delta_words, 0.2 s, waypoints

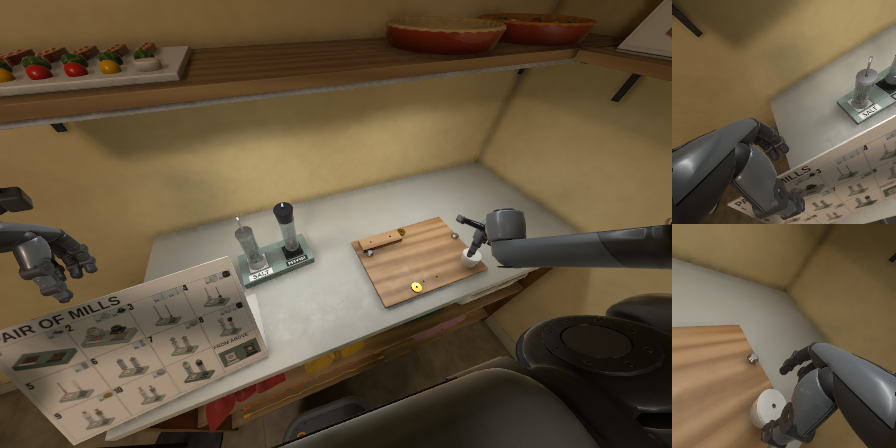R 452 578 447, 1 100 1, 65 -1 76, 47, tips 17 3 124, 27 90 125, 6 44 75, -13 40 66. L -448 343 191, 18 94 -30, 50 -35 -79, 59, tips 17 -9 124, 27 -85 125, 6 -85 125, -16 -85 121. Base. Head -16 47. Camera 680, 0 73 68, 100 0 0

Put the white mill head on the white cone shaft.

R right 17 down 6 near 2 cw 2 open 1t500500500i500500500m500501500r500500500 L right 0 open 1t500500500i500500500m500500500r500500500 B500500500
